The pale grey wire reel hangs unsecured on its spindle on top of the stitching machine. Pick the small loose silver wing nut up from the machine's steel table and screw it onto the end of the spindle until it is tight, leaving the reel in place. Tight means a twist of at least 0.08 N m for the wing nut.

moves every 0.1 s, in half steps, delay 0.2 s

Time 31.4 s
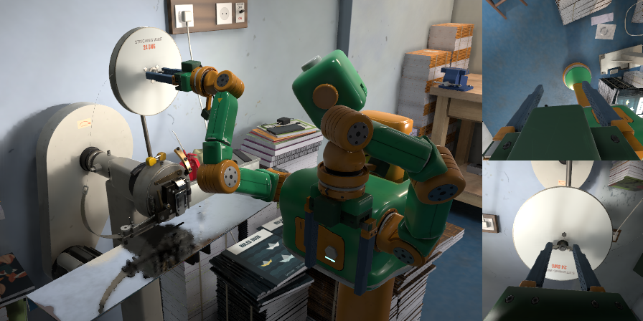C522 R447553526421500561439499421042e489596463 L535606389500600500432500573080e576571407

R505500503492500507500
R505500503495500506500
hold
hold
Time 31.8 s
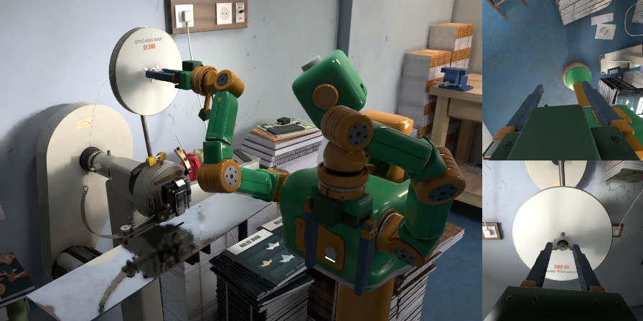C522 R447553526421500561439492421041e489596463 L535606388500600500432500573080e577571407

R504500501499500502519
hold
hold
R502500501498500501500
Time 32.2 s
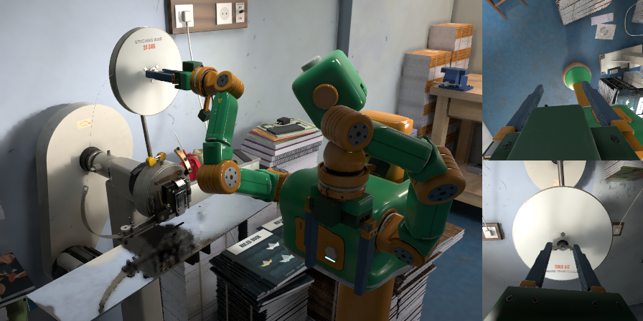C522 R447553526421499561439491421060e489596463 L535606389500600500432500573080e577571407

R505500496
R522500483
R543500471
R559498460e522506481
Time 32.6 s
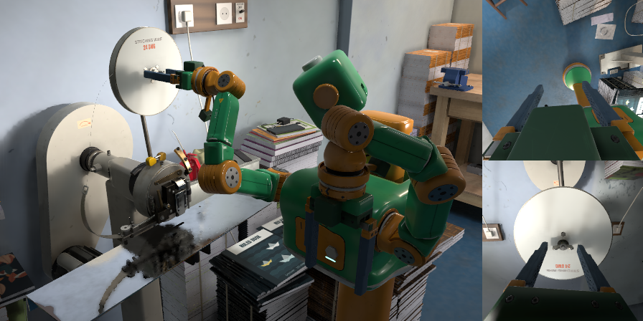C522 R449553524421500561439490421060e490596462 L535606389500600500432500573080e576571407

R557498458e511506488
R533500478e503502497
hold
R501500504
